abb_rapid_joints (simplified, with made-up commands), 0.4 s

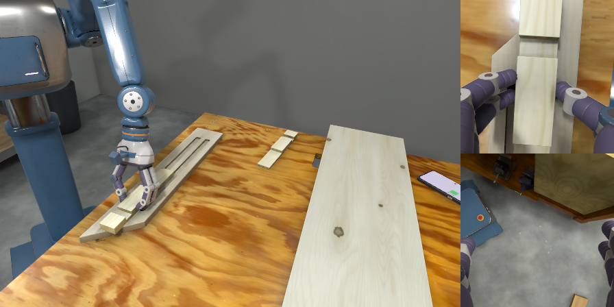R joints 171 60 102 -44 -58 31, 514 -397 210, 24 33 -92, 88 -47 6, 126, tips 0 -75 146, 12 74 147, -12 74 147. L joints 133 -3 108 61 -18 -21, 563 153 38, 23 -26 -94, -82 -57 -5, 36, tips 0 25 146, 12 -28 147, -12 -28 146. Torso joints 765. Camera 1152 16 532, -69 49 -53, 56 83 4
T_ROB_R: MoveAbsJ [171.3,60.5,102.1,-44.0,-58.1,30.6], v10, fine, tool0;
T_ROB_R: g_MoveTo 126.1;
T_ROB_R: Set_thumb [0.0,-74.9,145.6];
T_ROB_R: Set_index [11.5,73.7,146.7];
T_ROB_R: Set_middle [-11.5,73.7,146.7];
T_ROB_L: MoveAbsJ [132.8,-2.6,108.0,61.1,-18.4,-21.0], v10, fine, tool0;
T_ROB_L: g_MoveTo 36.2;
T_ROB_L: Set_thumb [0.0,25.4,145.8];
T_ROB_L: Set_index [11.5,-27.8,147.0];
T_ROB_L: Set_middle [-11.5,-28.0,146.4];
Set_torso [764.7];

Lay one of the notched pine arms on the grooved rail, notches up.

T_ROB_R: MoveAbsJ [171.4,60.6,102.2,-44.2,-58.2,30.8], v10, fine, tool0;
T_ROB_R: Set_index [11.5,73.6,146.8];
T_ROB_R: Set_middle [-11.5,73.6,146.8];
T_ROB_L: MoveAbsJ [134.8,-2.5,108.7,57.8,-19.1,-17.7], v40, fine, tool0;
T_ROB_L: g_MoveTo 64.0;
T_ROB_L: Set_thumb [0.0,46.1,144.9];
T_ROB_L: Set_index [11.5,-46.3,146.0];
T_ROB_L: Set_middle [-11.5,-46.3,146.4];
